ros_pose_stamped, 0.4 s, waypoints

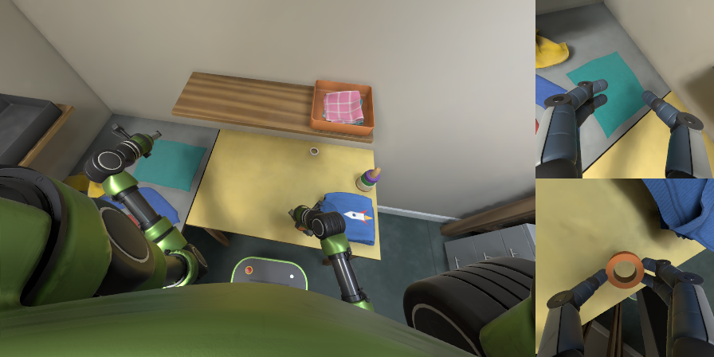R 322 -98 55, 6 -4 -100, -59 -81 0, 42, tips 0 -30 145, 12 30 147, -12 28 146. L 488 503 270, 59 40 -71, 70 -69 20, 47, tips 0 33 145, 12 -31 146, -12 -32 147. Base. Camera 94 9 869, 45 6 -89, 13 -99 0
right_pose: {position: {x: 0.3217, y: -0.0984, z: 0.0553}, orientation: {x: 0.950, y: -0.310, z: 0.033, w: 0.011}}
right_gripper: {position: 0.0424}
right_thumb: {thumb_x: 0.0000, thumb_y: -0.0305, thumb_z: 0.1448}
right_index: {index_x: 0.0115, index_y: 0.0305, index_z: 0.1469}
right_middle: {middle_x: -0.0115, middle_y: 0.0276, middle_z: 0.1465}
left_pose: {position: {x: 0.4879, y: 0.5035, z: 0.2695}, orientation: {x: -0.837, y: -0.392, z: -0.378, w: 0.059}}
left_gripper: {position: 0.0471}
left_thumb: {thumb_x: 0.0000, thumb_y: 0.0327, thumb_z: 0.1453}
left_index: {index_x: 0.0115, index_y: -0.0313, index_z: 0.1463}
left_middle: {middle_x: -0.0115, middle_y: -0.0317, middle_z: 0.1467}
base: {forward: 0.0000, left: 0.0000, turn_left: 0.000}

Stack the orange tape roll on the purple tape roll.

right_pose: {position: {x: 0.3527, y: -0.1348, z: 0.1311}, orientation: {x: 0.948, y: -0.315, z: 0.033, w: 0.011}}
right_gripper: {position: 0.0278}
right_thumb: {thumb_x: 0.0000, thumb_y: -0.0183, thumb_z: 0.1417}
right_index: {index_x: 0.0115, index_y: 0.0189, index_z: 0.1447}
right_middle: {middle_x: -0.0115, middle_y: 0.0170, middle_z: 0.1438}
left_pose: {position: {x: 0.4880, y: 0.5036, z: 0.2694}, orientation: {x: -0.837, y: -0.392, z: -0.378, w: 0.060}}
left_thumb: {thumb_x: 0.0000, thumb_y: 0.0329, thumb_z: 0.1453}
left_index: {index_x: 0.0115, index_y: -0.0315, index_z: 0.1463}
left_middle: {middle_x: -0.0115, middle_y: -0.0313, middle_z: 0.1467}
